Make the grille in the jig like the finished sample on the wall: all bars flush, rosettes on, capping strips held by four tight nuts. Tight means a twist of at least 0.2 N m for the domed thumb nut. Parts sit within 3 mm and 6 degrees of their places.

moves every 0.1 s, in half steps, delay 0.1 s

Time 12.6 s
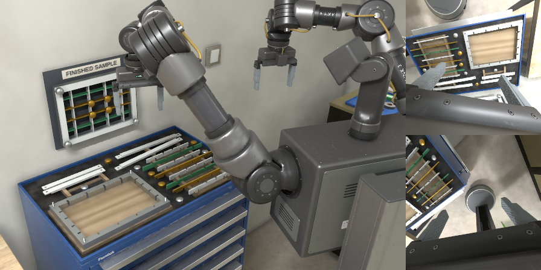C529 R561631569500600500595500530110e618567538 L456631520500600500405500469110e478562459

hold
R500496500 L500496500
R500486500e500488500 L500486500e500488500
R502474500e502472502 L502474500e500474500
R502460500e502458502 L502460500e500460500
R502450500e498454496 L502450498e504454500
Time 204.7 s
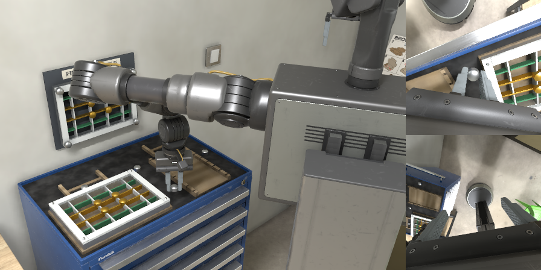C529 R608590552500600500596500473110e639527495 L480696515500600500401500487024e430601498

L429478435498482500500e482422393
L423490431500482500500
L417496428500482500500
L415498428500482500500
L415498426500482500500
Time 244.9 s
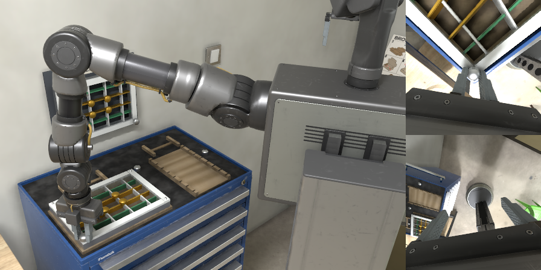C529 R608590552500600500596500473110e639527495 L422703465499600501597502475023e429570469

hold
L502498498500500500511
hold
hold
hold
L500494500
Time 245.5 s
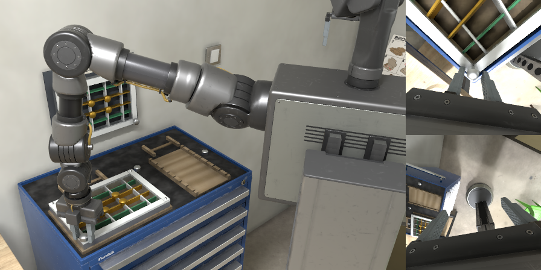C529 R608590552500600500596500473110e639527495 L422703464499600501597501475034e429570469

L500486502
L500472504500498500500
L503460512500494500500
L507450522500490500500
L512448541500486500500
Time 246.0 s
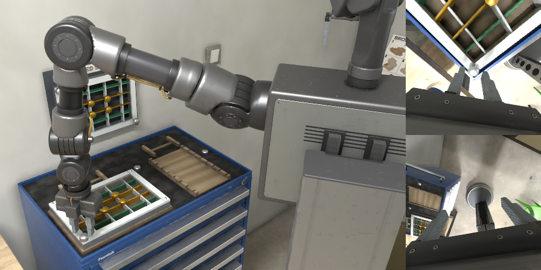C529 R608590552500600500596500473110e639527495 L422697466499600501597502477034e431565468

L515452561500480500500
L519462579500474500500
L522478595500470500500
L526490607500468498500
L527498613500468498500
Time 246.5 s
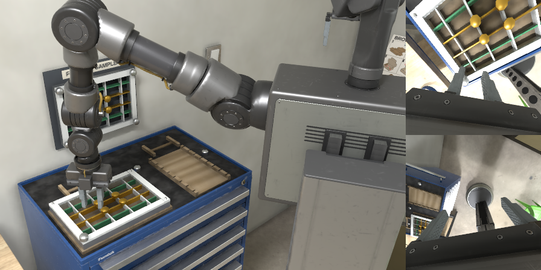C529 R608590552500600500596500473110e639527495 L426687484498600501600502498034e435556471

L527500615500468500500e492522538
L527500615500468500500e490530538
L527500615500468500500
L527500613500468500500
L527500613500468500500
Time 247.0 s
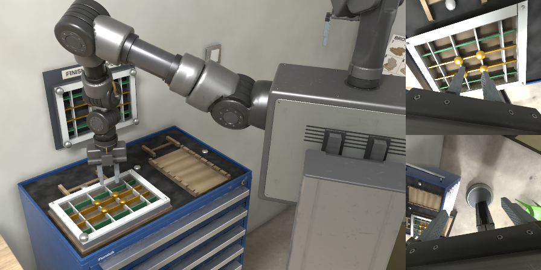C529 R608590552500600500596500473110e639527495 L433687512499600500597501525034e434561481

L529500615500468500500
L527502615500468500500
L529502615500468500500
L527500615502468500500
L525506611502468500500
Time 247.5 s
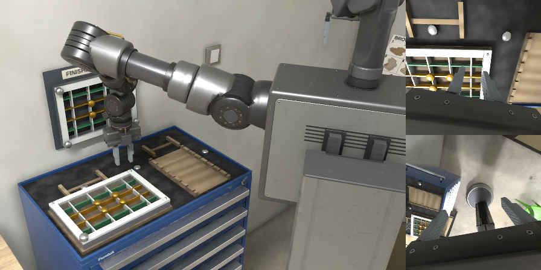C529 R608590552500600500596500473110e639527495 L438687538499600500587501548034e431576493

L524516603502466500500
L521534581500468500500
L517548565500472500500e524634545
L514556547500478500500e528586545
L509556532500482502500e523546533
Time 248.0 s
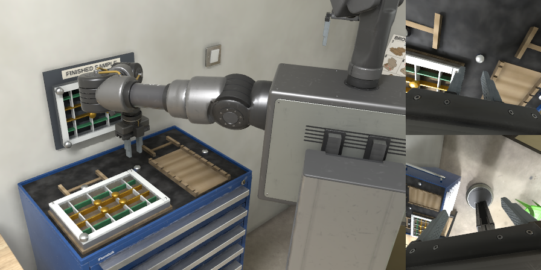C529 R608590552500600500596500473110e639527495 L444695562500600500570500572034e433609504

L505548514500486502500e513524517
L502538504502490502500e506514508
L500522500e502506502
L498510500
hold
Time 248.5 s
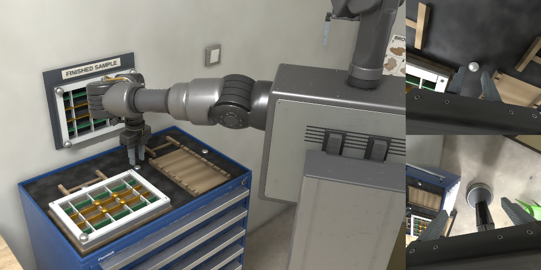C529 R608590552500600500596500473110e639527495 L445704565500600500563500578034e436617509

L500500500500500500500
hold
hold
hold
hold
L500506500
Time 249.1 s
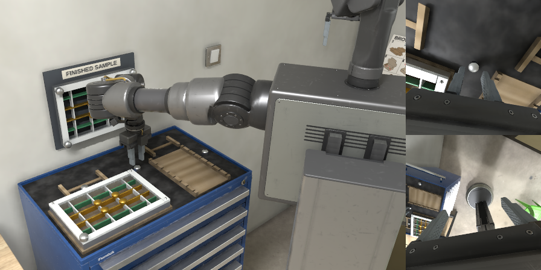C529 R608590552500600500596500473110e639527495 L445704565500600500563500578034e436617509

L500512500
L500520500500502500500
L500524502
L500526500
L500526500
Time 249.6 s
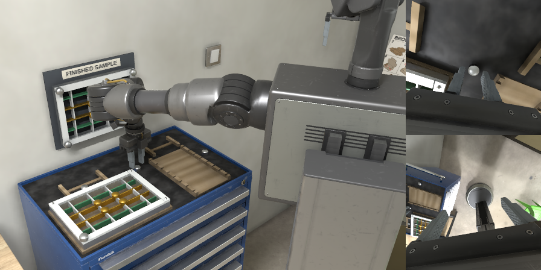C529 R608590552500600500596500473110e639527495 L445709565500600500563500577034e437619509

L500520500
L502514500
hold
hold
L500500500
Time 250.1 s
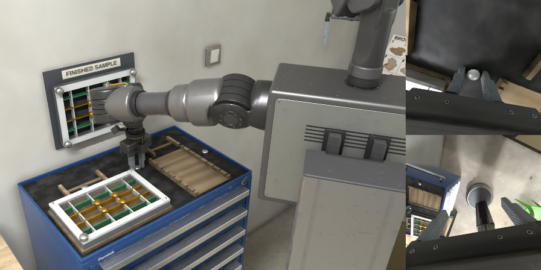C529 R608590552500600500596500473110e639527495 L445712565500600500563500577034e438621510

hold
hold
L500500500500500500466
hold
hold
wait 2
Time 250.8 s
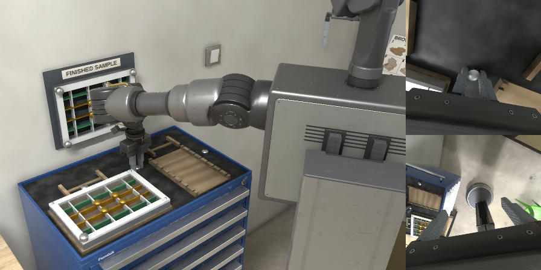C529 R608590552500600500596500473110e639527495 L445713565500600500563500577023e438621510

hold
L500492498
L500482498
L500466496
L500454490
L497446480
L497446468498502500500
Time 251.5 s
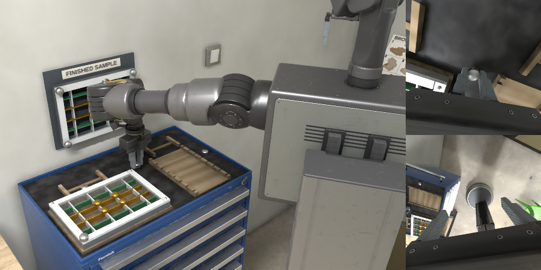C529 R608590552500600500596500473110e639527495 L444707565500600500563500577023e436618509

L494454456
L492468448
L490486446500500498500
L494498450
L496506460
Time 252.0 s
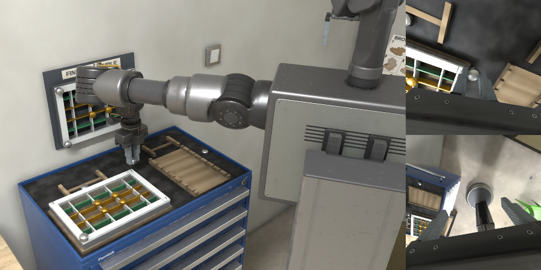C529 R608590552500600500596500473110e639527495 L443698554499600500564501577023e431602501

L497508474
L497508486
hold
hold
hold
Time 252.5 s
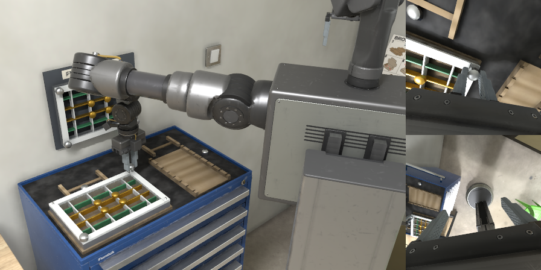C529 R608590552500600500596500473110e639527495 L442699548500600500564500577023e430596499

hold
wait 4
L500502504
L500504504
L500508504
L500510500
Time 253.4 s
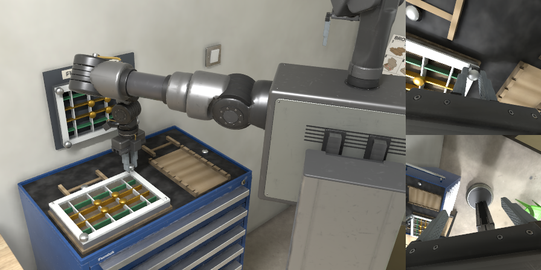C529 R608590552500600500596500473110e639527495 L442700549500600500564500577023e430597499

L500512500
L500510500
L500498500
hold
hold
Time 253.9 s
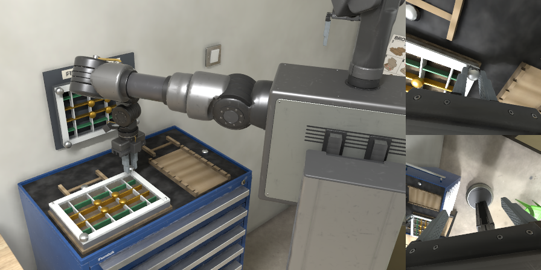C529 R608590552500600500596500473110e639527495 L442702548500600500564500577023e430598499

hold
hold
hold
L502498502500546500500
L502498502500590500500
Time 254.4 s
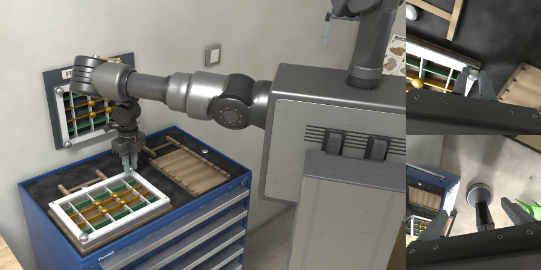C529 R608590552500600500596500473110e639527495 L442702548500600500565500576023e430598499

L502498502500618500500
L502498502500620500500
L500498502500620500500
L500498502500620500500
L500498502500620500500
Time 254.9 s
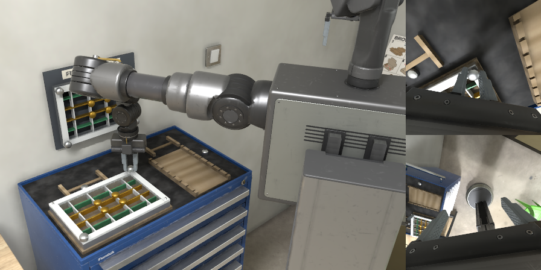C529 R608590552500600500596500473110e639527495 L442702548500600500599500487023e430598499

L500498502500620500500
L500498502500620500500
L500498502500622500500
L500498502500618500500
L500498502500612500500
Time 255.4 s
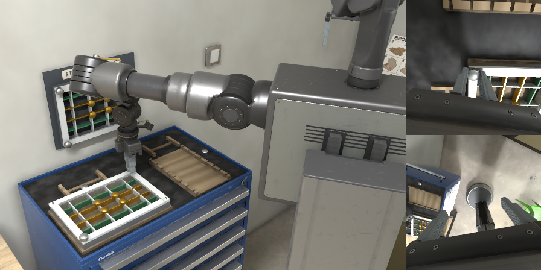C529 R608590552500600500596500473110e639527495 L442702548500600500540500408023e430598499

L500498502500574500500
hold
hold
hold
L500498502500500500510
L500498502500500500508
